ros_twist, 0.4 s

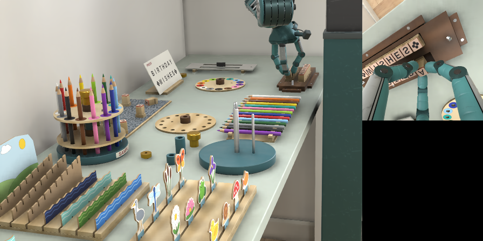R 71 -251 48, -9 -4 -99, 88 46 -10, 15, tips 0 -17 152, 12 7 152, -15 8 153. Base. Camera -179 1640 515, 30 -90 -31, -95 -29 -6

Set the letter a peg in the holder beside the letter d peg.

twist: {linear: {x: -0.012, y: -0.011, z: -0.012}, angular: {x: -0.05, y: -0.18, z: 0.00}}
gripper: {position: 0.000}
thumb: {thumb_x: 0.000, thumb_y: 0.000, thumb_z: 0.000}
index: {index_x: 0.000, index_y: 0.000, index_z: 0.000}
middle: {middle_x: 0.000, middle_y: 0.000, middle_z: 0.000}
cmd_vel: {linear: {x: 0.000, y: 0.000}, angular: {z: 0.000}}
